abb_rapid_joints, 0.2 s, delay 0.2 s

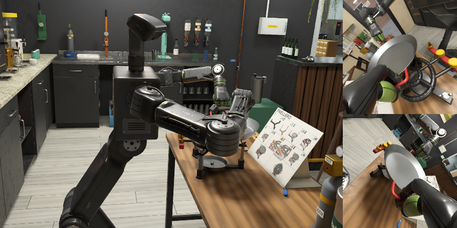R joints 80 56 -74 120 93 -62 -25, 417 -121 260, 19 -3 -98, 11 99 0, 0, tips 17 46 122, 20 54 126, 6 45 123, -10 43 56, -22 42 51. L joints 75 58 -64 90 116 -86 -65, 456 255 258, 1 -1 -100, 12 99 -1, 0, tips 15 -51 120, 23 -53 125, 4 -43 120, -10 -43 56, -22 -42 51. Torso joints 457. Base. Camera -78 -1333 734, 18 94 -28, 98 -17 5
T_ROB_R: MoveAbsJ [79.9,55.7,-73.5,120.1,93.0,-61.8,-24.7], vmax, fine, tool0;
T_ROB_R: g_MoveTo 0.0;
T_ROB_R: Set_thumb [16.5,46.5,121.8];
T_ROB_R: Set_index [20.3,53.7,125.8];
T_ROB_R: Set_middle [6.2,45.5,122.6];
T_ROB_R: Set_ring [-9.8,42.8,55.6];
T_ROB_R: Set_little [-22.1,41.8,50.9];
T_ROB_L: MoveAbsJ [74.6,58.2,-64.3,90.0,115.6,-86.4,-65.1], vmax, fine, tool0;
T_ROB_L: g_MoveTo 0.0;
T_ROB_L: Set_thumb [15.3,-50.8,119.9];
T_ROB_L: Set_index [23.3,-52.8,125.4];
T_ROB_L: Set_middle [4.1,-42.7,119.9];
T_ROB_L: Set_ring [-10.5,-42.7,55.9];
T_ROB_L: Set_little [-21.9,-42.0,50.8];
Set_torso [456.8];
Set_base [0.0,0.0,0.0];

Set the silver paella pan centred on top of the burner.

T_ROB_R: MoveAbsJ [81.9,40.7,-77.3,121.7,79.0,-62.3,-3.6], vmax, fine, tool0;
T_ROB_R: Set_thumb [19.0,70.6,108.3];
T_ROB_R: Set_index [19.5,35.1,117.5];
T_ROB_R: Set_middle [4.2,35.4,115.9];
T_ROB_R: Set_ring [-10.0,42.3,55.8];
T_ROB_R: Set_little [-21.7,41.9,50.9];
T_ROB_L: MoveAbsJ [73.0,63.0,-62.2,79.5,117.3,-95.2,-79.6], vmax, fine, tool0;
T_ROB_L: g_MoveTo 0.1;
T_ROB_L: Set_thumb [19.0,-70.1,108.2];
T_ROB_L: Set_index [19.4,-34.7,116.7];
T_ROB_L: Set_middle [5.1,-40.7,118.9];
T_ROB_L: Set_ring [-10.7,-43.1,55.7];
T_ROB_L: Set_little [-21.2,-41.2,51.6];
Set_torso [459.7];
Set_base [0.0,-0.1,0.0];
